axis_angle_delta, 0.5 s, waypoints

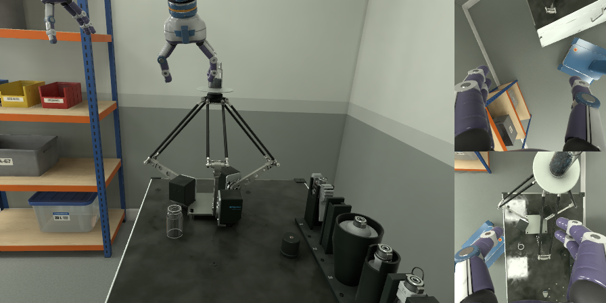R 631 -205 381, 35 23 -91, 72 -69 10, 87, tips 0 -54 146, 12 50 147, -12 50 147. L 548 230 463, 27 -15 -95, -91 -36 -20, 126, tips 0 75 145, 12 -74 147, -12 -74 147. Camera 110 -767 460, 73 60 -34, 65 -76 5

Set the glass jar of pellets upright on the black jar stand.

right position: 10.3 3.4 6.5; rotation: 0.37 -0.18 -0.91 26.8; gripper: 8.0; thumb: 0.0 0.6 0.0; index: 0.0 -0.2 0.0; middle: 0.0 -0.2 0.0
left position: 0.0 0.0 0.0
